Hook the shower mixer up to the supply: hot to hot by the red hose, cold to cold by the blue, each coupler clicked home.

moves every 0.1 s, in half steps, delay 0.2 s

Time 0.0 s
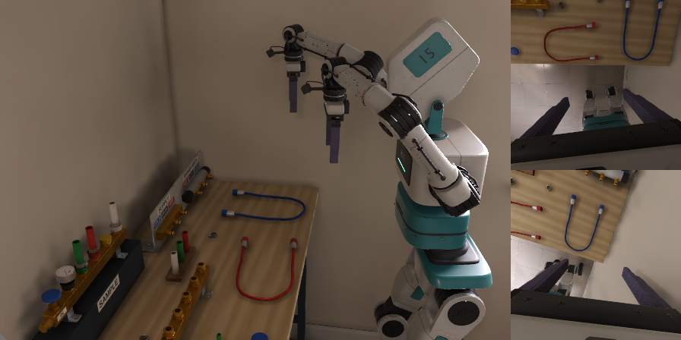C526 R533660716500600500504500600128e592613675 L556666618500600500504500600128e587613551

hold
B500500502
B500500509
B500500518
B500500527
L500500498 B500500535
R498500498 B500500543
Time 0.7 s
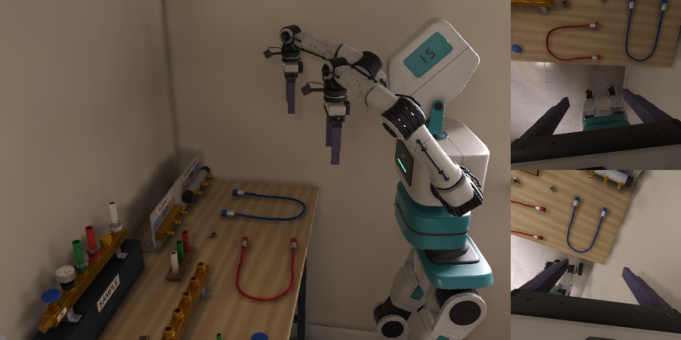C526 R528660710500600500499500600128e589613672 L557666613500600500499500600128e591613548

B500500550
R500500498 L500500498 B500500557
R500500498 B500500563
B500500568
B500500573
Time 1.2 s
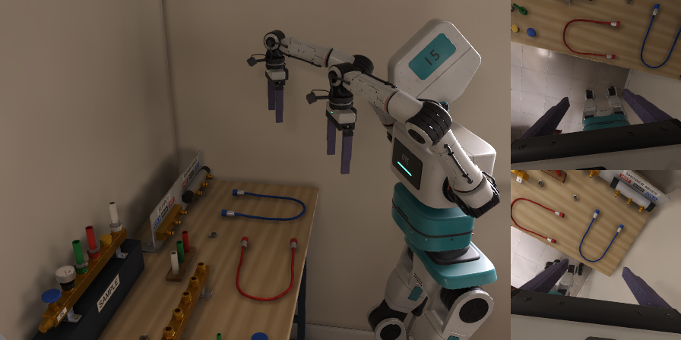C526 R514660688500600500482500598128e581613662 L559666597500600500481500598128e602613539

B500500576
R500498498 B500500579
L502500500 B500500580
B500500580
B500500580
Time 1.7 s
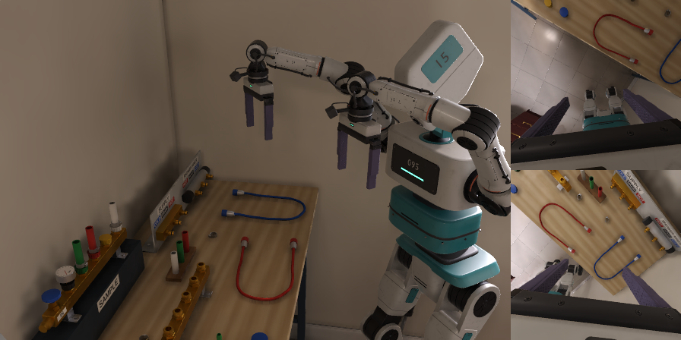C526 R499660641500600500451500587128e571613636 L571666569500600500451500587128e632613528

B500500579
B500500576
B500500573
R500500502 B500500569
B500500563
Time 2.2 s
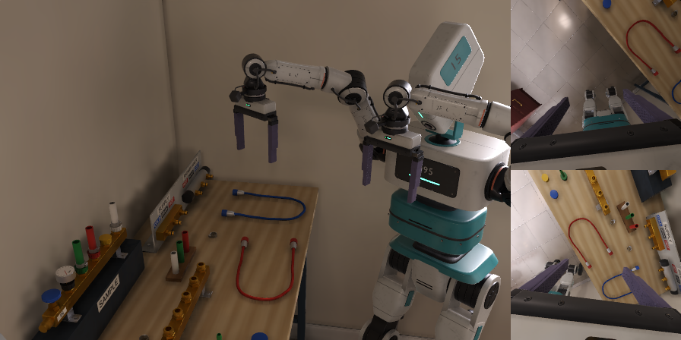C526 R499660595500600500428500569128e569613612 L589666548500600500428500569128e659613526

B500500557
B500500550
B500500543
L498500500 B500500536
R498500502 B500500528
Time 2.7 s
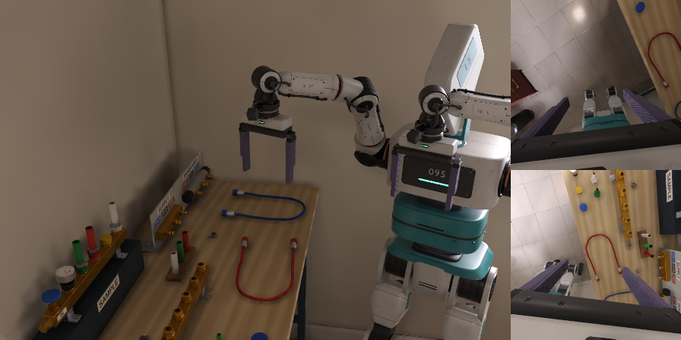C526 R506660567500600500416500554128e571613598 L604666538500600500416500554128e676613530

B500500518
B500500509
R498502502 L498500502
hold
R500500502
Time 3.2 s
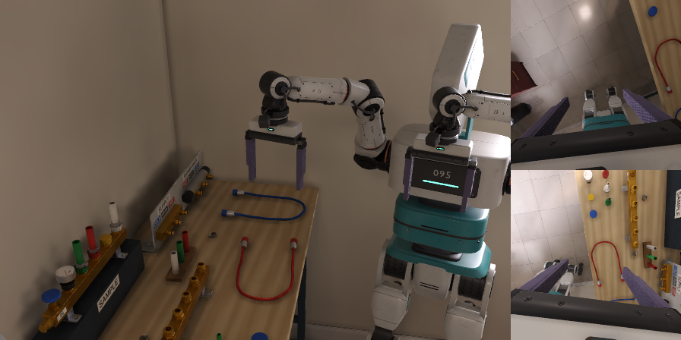C526 R511660556500600500412500547128e574613591 L610666534500600500412500547128e684613532

hold
hold
hold
R492508521500504498460
R481516544498508498460
R471526570498510496460
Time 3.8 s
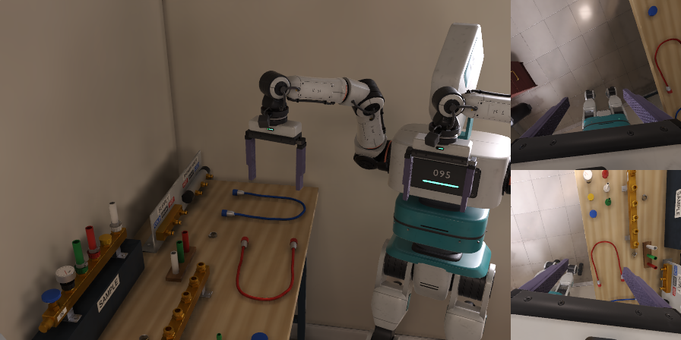C526 R510660557500600500412500548128e574613591 L610666534500600500412500547128e683613533

R466532590498514496500
R463540603496520498460
R462544611496522498460
R462544615496524500464
R462544615496524502500
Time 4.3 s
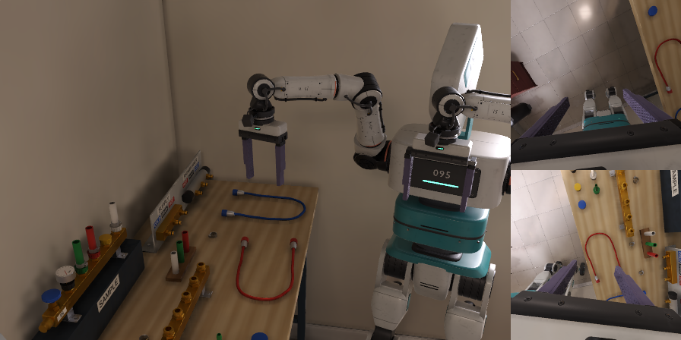C526 R502669579503600496420505560072e573609598 L610666535500600500412500547128e683613533

R466546614496526502500
R469546616496528502500
R469548616496528504500
R471548616497528506500e472494541
R472548616497530508500e467502530
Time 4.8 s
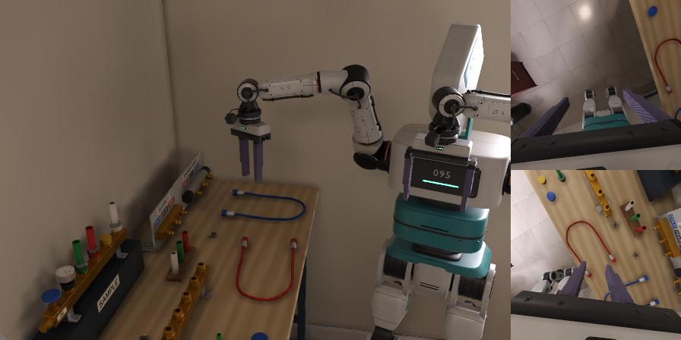C526 R492682611500600490437507577046e565606608 L610666534500600500412500547128e683613532

R474548615497530508500e462508522
R476548615499530510500
R477548617499530510500e455514529
R479548619499530510500
R479548617501530510500e450522536
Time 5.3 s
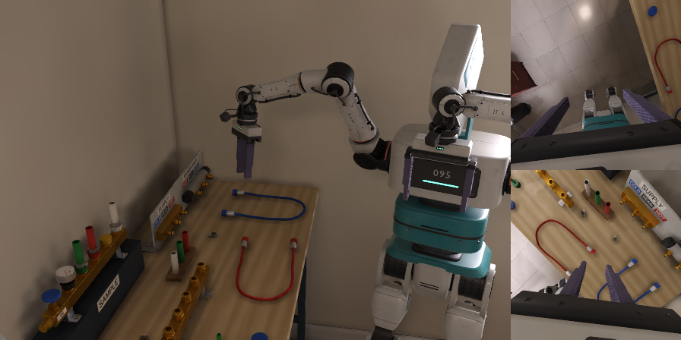C526 R486694640490599488458507590046e557607615 L610666534500600500412500547128e683613532

R479548617501532512500e450526536
R479548617504532514500e451526546
R481548619504530514500e449532546
R483548619503528512500e451538550
R483548619503528512500e451546552
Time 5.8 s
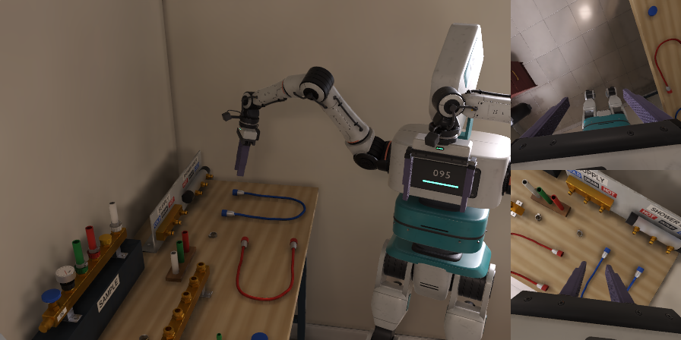C526 R480709676476597493488504599046e540615630 L610666534500600500412500547128e683613532

R483546617504528514500e456546555
R484542610506526513500e459550549
R485538600505522511500e465550546
R486530578505518510500e474542537
R490520555503512508500e480536522
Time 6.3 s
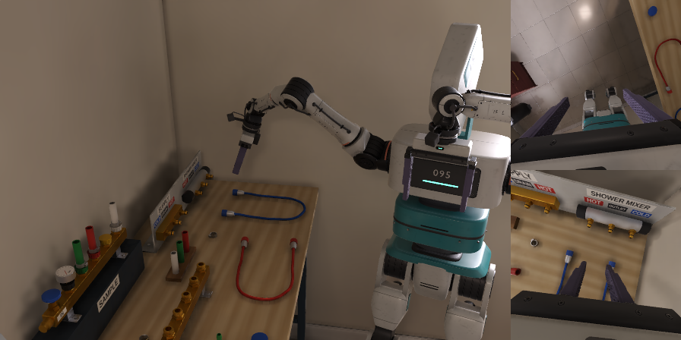C526 R477720705466594502511502599046e530626642 L610666535500600500412500547128e683613532

R495508529502506504500
R497502506
hold
hold
R500522500
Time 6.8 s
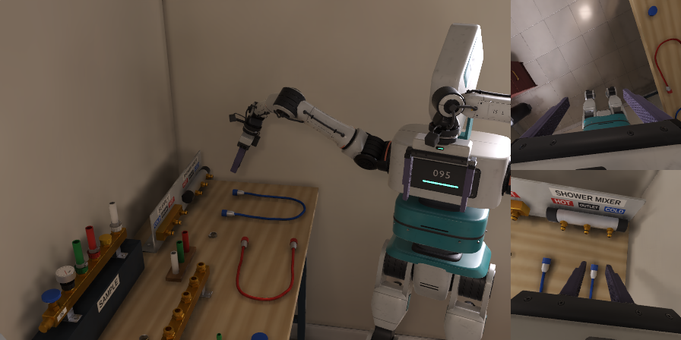C526 R475725718462592508521500598046e525634648 L610666534500600500412500547128e683614533

R500546502
R500566502
R498576500500498502500
R498582500e482542520
R500578500e482546516
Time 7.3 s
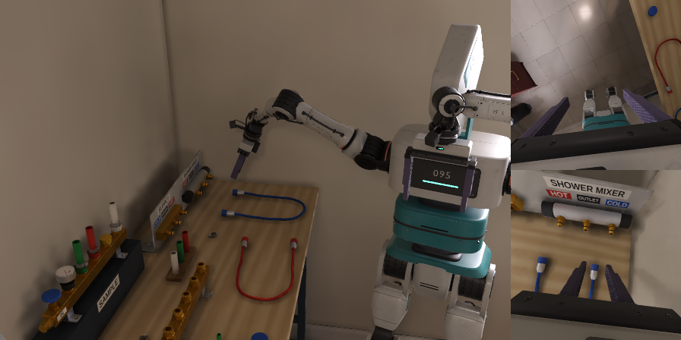C526 R475734719462592508521500598046e524637651 L610666535500600500412500547128e683614533

R500562502
R500542500
R500520500500500500500
hold
hold
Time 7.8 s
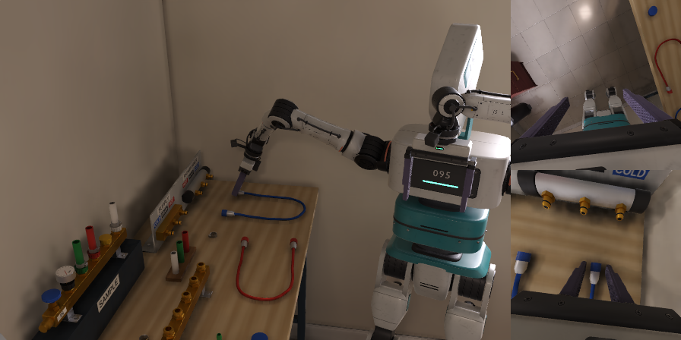C526 R475753719461592508520500598046e521647656 L610666535500600500412500547128e683614533

R500500500500500500460
R500500500500500500460
R500500500500500500460
hold
R500500500500500500476
hold
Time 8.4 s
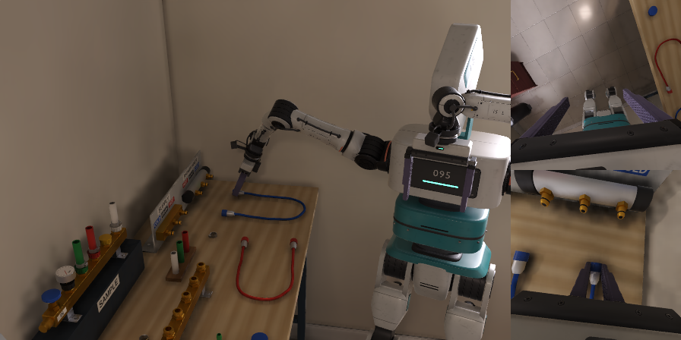C526 R475753719462592508520500598023e521647656 L610666535500600500412500547128e683614533

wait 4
R502478502502500500500
R499454506506500499500
R484444516520498496500
R467446528535498490500
R450458538547502487500
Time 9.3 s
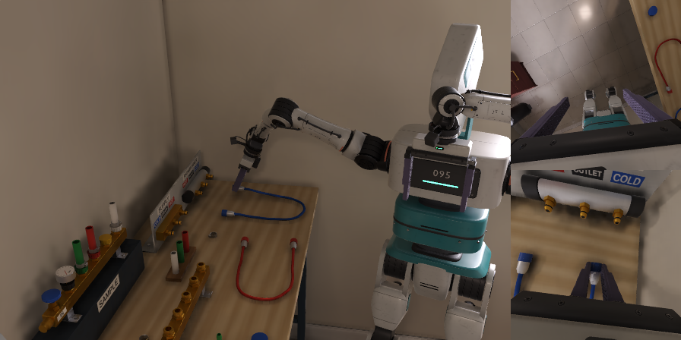C526 R473745721463592514519493598023e521644651 L610666535500600500412500547128e683614533

R440470543553504486500
R448490536543502491500
R460506524526500497500
R480508516
R492502505502500500500
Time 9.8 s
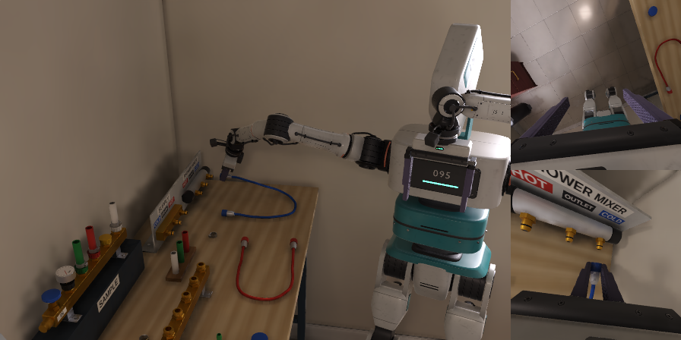C526 R460740730472583549518455587023e516655638 L610666534500600500412500547128e683614533

R500500500
hold
R500500500
R490502501
R480504502500500498500
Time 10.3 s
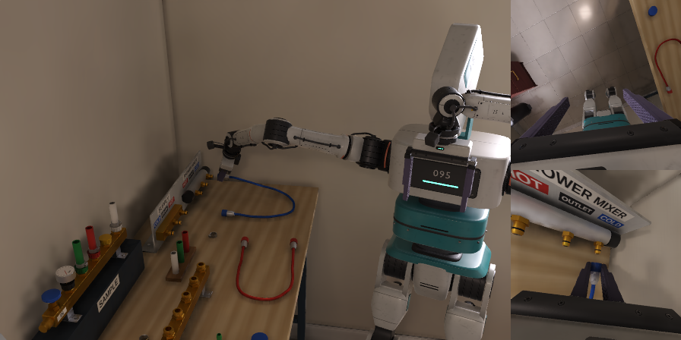C526 R459740730472582549518454587023e515656638 L610666534500600500412500547128e683614533

R474504505
R472500505
R474500505
R474500505500500500500
R471500507
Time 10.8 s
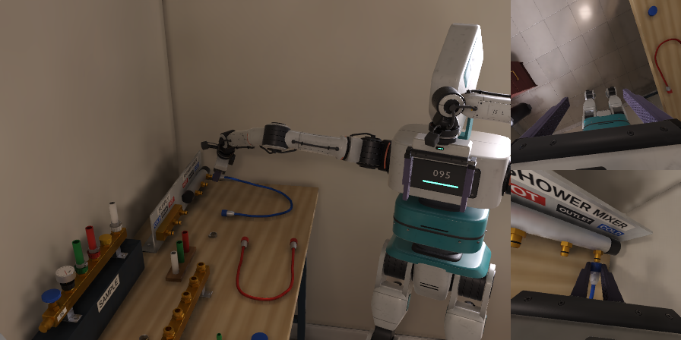C526 R453740732473583549518454587023e514660641 L610666535500600500412500547128e683614533

R466500506500498502500
R456500507503496506500
R447500510503494510500
R449500510
R453500507505494511500
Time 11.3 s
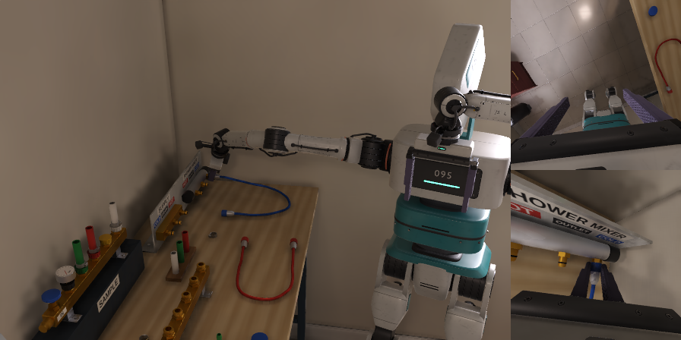C526 R449740733475584549518454587023e514666645 L611666534499600500412499547128e683614533

R464500506505496510500
R480500502505496506500 L490500505
R492500501
R502498498504498502500
R504498498
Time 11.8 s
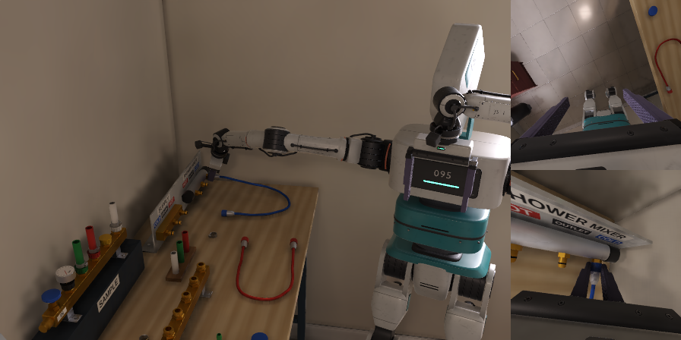C526 R449740733474583549518454587023e514665644 L610666535500600500412500547128e683614533

hold
R504498498 L502500498
hold
R504498498500500500523 L502500498
hold
hold
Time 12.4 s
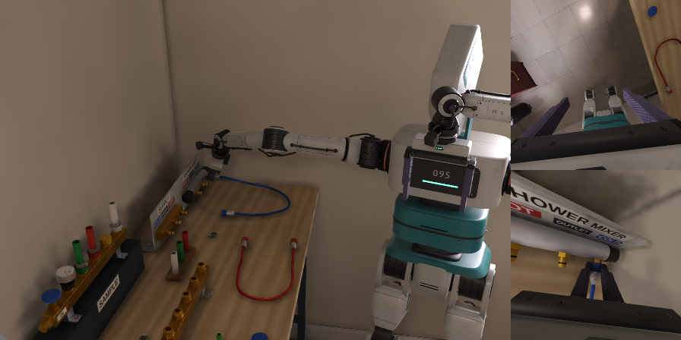C526 R449740733473582550518453587023e514665643 L609666535500600500412500547128e683614533

hold
R500500500
R505486489
R511466475498498500500
R523454449494496501500
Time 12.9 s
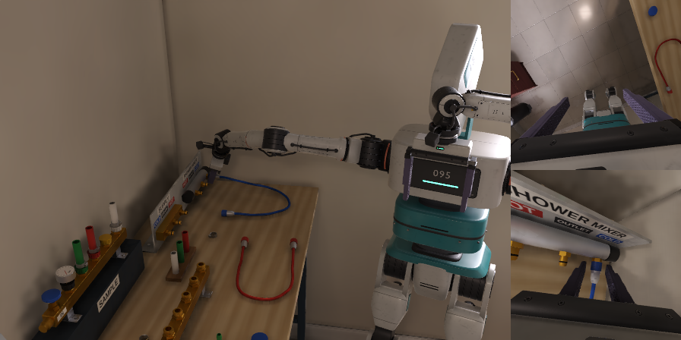C526 R450740732474583550518453587046e514664643 L610666534500600500412500547128e683614533

R537454430492496503500
R550470410487494506500e531408436
R557492397481492506500e541400453
R546508386472494505500e541416471
R529520380464498506500e534440482
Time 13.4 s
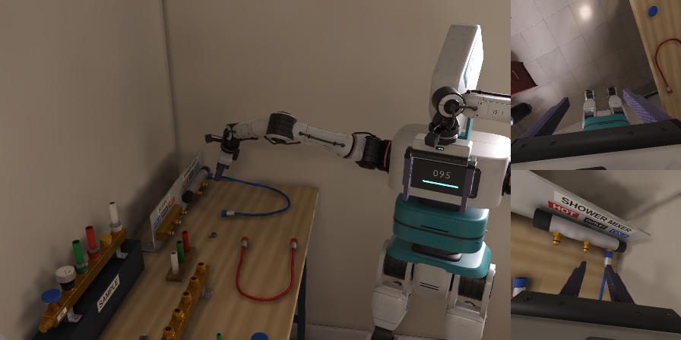C526 R459730714468585541515462591046e518648629 L610666534500600500412500547128e683614533

R515526382462500504500e525460493
R506526389462500504500
R505522413470500503500
R507518439480498502500
R506512467488498501500
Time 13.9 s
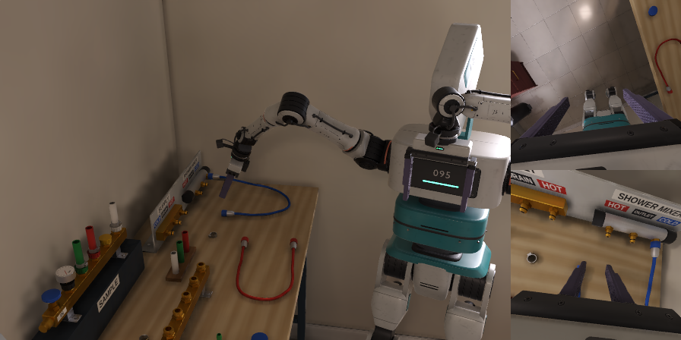C526 R465735683462592513515493599046e527631625 L610666534500600500412500547128e683614532

hold
hold
hold
hold
hold
R500518500500496500500
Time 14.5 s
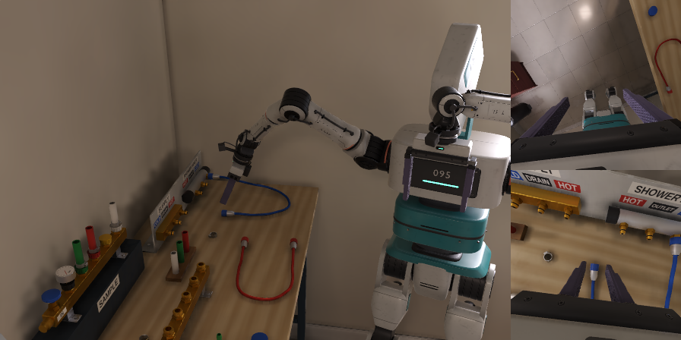C526 R466737677461592505514500599046e528629627 L610666534500600500412500547128e683613532

R500540500500492500500
R498556500500492500500
R498562498
R500554498500498500500
R500538500
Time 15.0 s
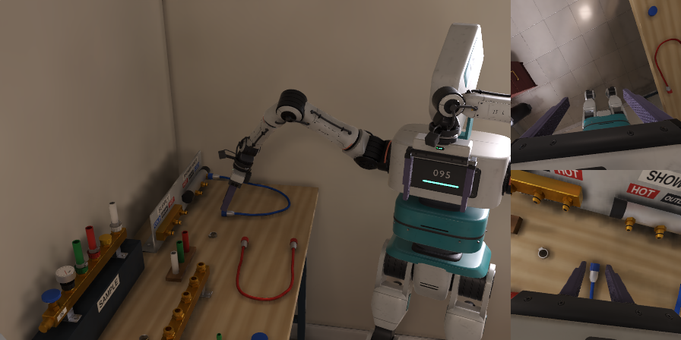C526 R466748677461592504510500600046e525633633 L610666534500600500412500547128e683614532

R500518500
hold
hold
R500500500500500500460
R500500500500500500460
R500500500500500500460
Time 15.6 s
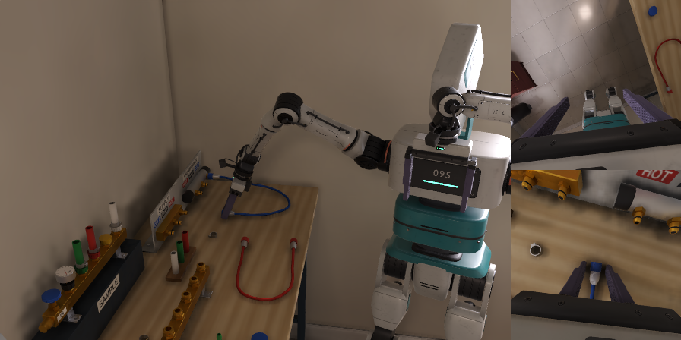C526 R466753677461592504509500600046e523635636 L610666534500600500412500547128e683613532

R500500500500500500460
hold
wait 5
R496484486
R491468469498500500500
R474460447494502501500
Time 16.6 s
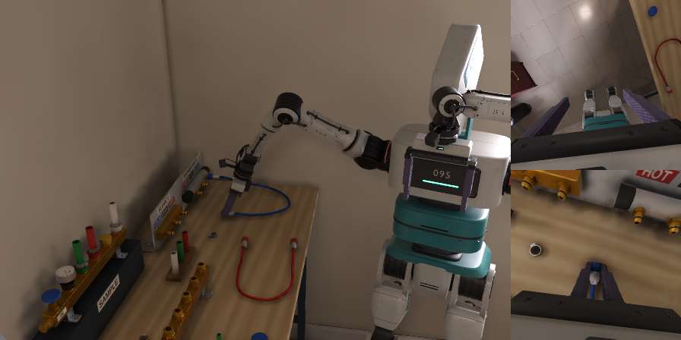C526 R466753677461592504509500600023e524634635 L610666534500600500412500547128e683614532

R458464430490504499500
R445472418486504500500
R440476410482504502500e499508472
R440474408476504503500e499504488
R444470408472504503500e500504496
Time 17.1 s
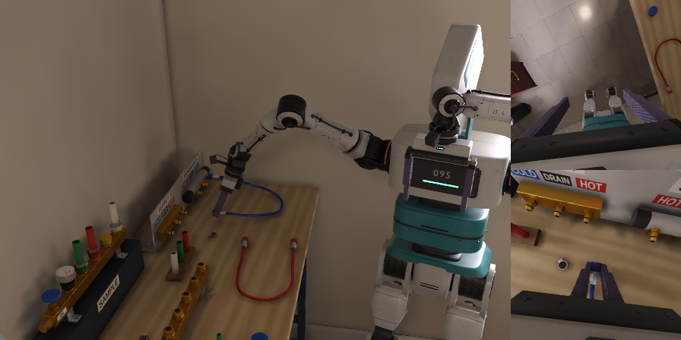C526 R455744659461592497512509599023e525634623 L610666534500600500412500547128e683613533

R448466407468506503500e500502502
R452464407466506506500e499500506
R452468411470506505500e495504509
R455478420474504503500
R463488440482502502500
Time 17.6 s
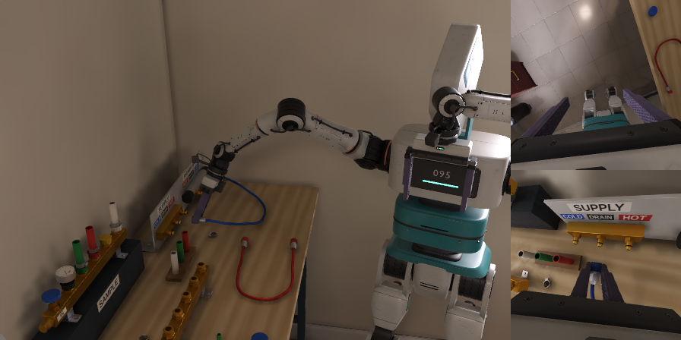C526 R442736636458588476516533593023e525635622 L610666534500600500412500547128e683613532

R472498461490502501500
R486500479
hold
R500498500498500502500
hold
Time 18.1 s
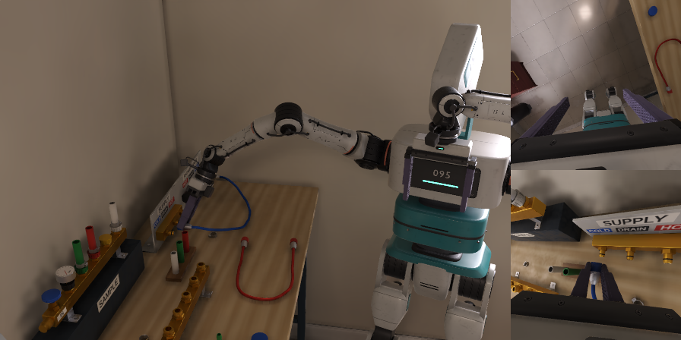C526 R433734621456583465517546587023e523639622 L610666534500600500412500547128e683614533

hold
R494516503500502498500
R490532503
R490538503
R494530503
